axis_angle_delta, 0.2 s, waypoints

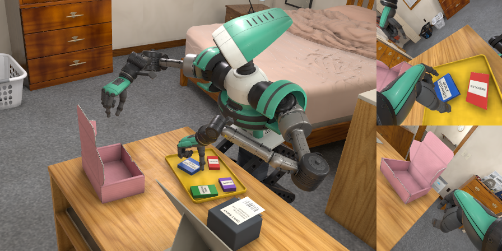R 589 -173 954, 22 10 -97, 93 29 24, 17, tips 15 24 125, 15 69 125, 6 43 74, -10 41 66, -21 39 60. L 426 117 856, -2 -1 -100, -23 97 0, 59, tips 15 4 125, 15 -97 125, 6 -43 74, -10 -40 66, -22 -40 59. Base. Camera 1216 1119 1717, -53 -69 -49, -82 57 7

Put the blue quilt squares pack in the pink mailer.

right position: 0.0 0.0 0.0; rotation: -0.97 -0.19 -0.12 0.1; gripper: 1.7; thumb: 0.0 -0.1 0.0; index: 0.0 0.0 0.0; middle: 0.0 0.0 0.0; ring: 0.0 0.0 0.0; little: 0.0 0.0 0.0
left position: 0.0 0.0 -0.9; rotation: -0.02 -0.61 -0.79 0.2; gripper: 5.9; thumb: 0.0 -0.1 0.0; index: 0.0 0.0 0.0; middle: 0.0 0.0 0.0; ring: 0.0 0.0 0.0; little: 0.0 0.0 0.0
base: 0.0 0.0 0.0
